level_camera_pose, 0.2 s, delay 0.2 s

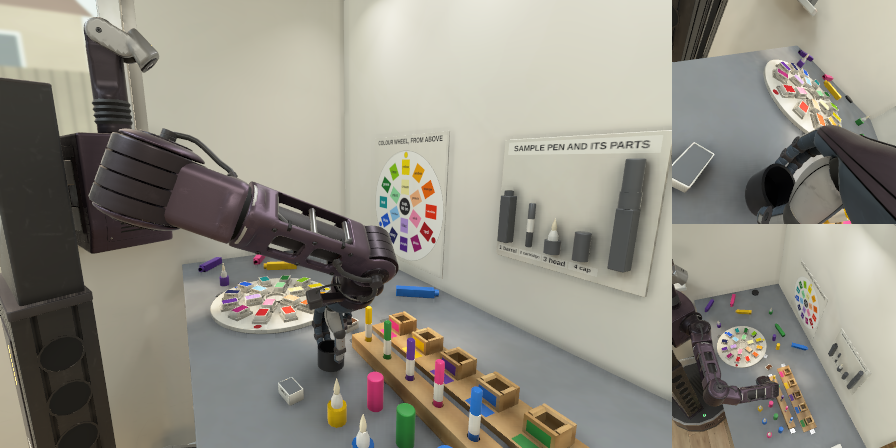R -12 302 501, 0 100 0, -44 0 90, 38, tips 13 13 104, 20 64 105, 5 64 105, -8 34 54, -18 33 49. Base. Camera 349, 0 19 98, 100 1 0
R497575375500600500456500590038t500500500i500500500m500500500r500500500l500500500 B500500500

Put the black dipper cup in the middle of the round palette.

R487566395500600499439500579023t500513498i499493499m500493498r500500497l501500498
